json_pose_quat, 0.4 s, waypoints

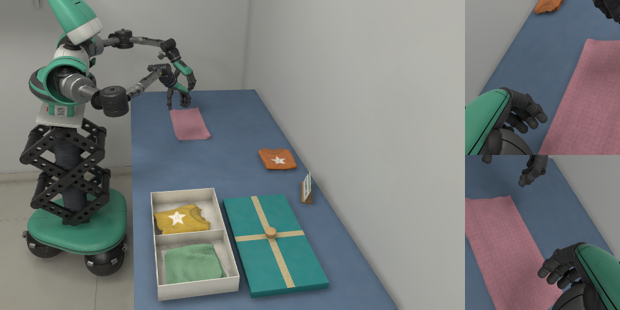R 504 -115 159, -5 -3 -100, 82 57 -6, 58, tips 15 10 124, 21 83 125, 4 83 126, -13 84 122, -28 86 109. L 560 111 156, -6 4 -100, -82 56 7, 58, tips 15 -10 124, 21 -83 125, 4 -84 125, -12 -84 122, -28 -86 109. Base. Camera 325 -1895 990, 22 82 -52, 97 -22 7
{"right": {"position": [0.504, -0.115, 0.159], "rotation": [0.016, -0.463, -0.886, 0.025], "gripper": 0.058, "thumb": [0.015, 0.010, 0.124], "index": [0.021, 0.083, 0.125], "middle": [0.004, 0.083, 0.126], "ring": [-0.013, 0.084, 0.122], "little": [-0.028, 0.086, 0.109]}, "left": {"position": [0.560, 0.111, 0.156], "rotation": [0.018, 0.468, -0.883, -0.030], "gripper": 0.058, "thumb": [0.015, -0.010, 0.124], "index": [0.021, -0.083, 0.125], "middle": [0.004, -0.084, 0.125], "ring": [-0.012, -0.084, 0.122], "little": [-0.028, -0.086, 0.109]}, "base": [0.000, 0.000, 0.000]}

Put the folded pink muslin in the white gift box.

{"right": {"position": [0.509, -0.066, 0.133], "rotation": [0.003, -0.236, -0.972, 0.007], "thumb": [0.015, 0.011, 0.124], "index": [0.021, 0.084, 0.125], "middle": [0.004, 0.084, 0.126]}, "left": {"position": [0.596, 0.064, 0.132], "rotation": [0.005, 0.253, -0.967, -0.009], "gripper": 0.059, "index": [0.021, -0.084, 0.125]}}
